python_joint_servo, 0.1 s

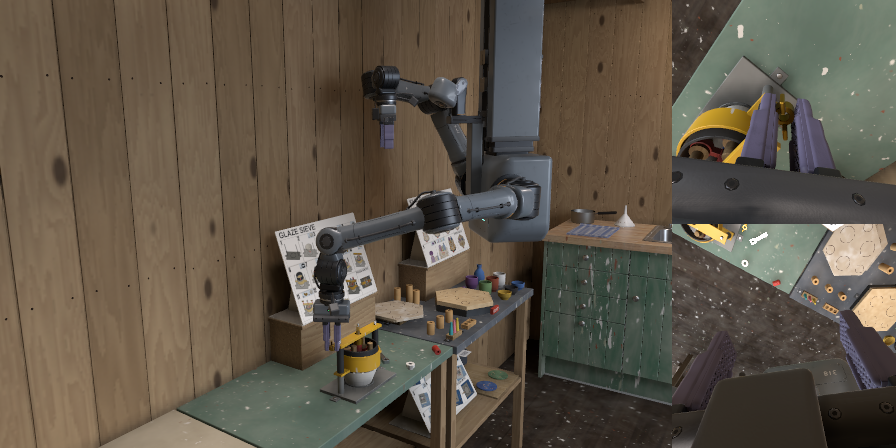R joints 157 -1 -141 69 80 104 -64, 392 5 693, 0 0 -100, 0 -100 0, 94. L joints 93 39 -113 64 -71 10 18, 593 377 174, 1 0 -100, 99 -15 1, 16. Torso joints 755. Base. Camera 632 1813 774, -4 -98 -18, -100 4 -2
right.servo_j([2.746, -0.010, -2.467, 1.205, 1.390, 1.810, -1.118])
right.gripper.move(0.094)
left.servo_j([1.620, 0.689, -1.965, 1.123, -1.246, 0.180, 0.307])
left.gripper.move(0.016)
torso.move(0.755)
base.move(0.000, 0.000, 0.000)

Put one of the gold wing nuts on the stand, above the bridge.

right.servo_j([2.745, -0.007, -2.460, 1.204, 1.377, 1.817, -1.126])
left.servo_j([1.710, 0.701, -2.003, 1.232, -1.277, 0.214, 0.499])
left.gripper.move(0.000)
torso.move(0.753)
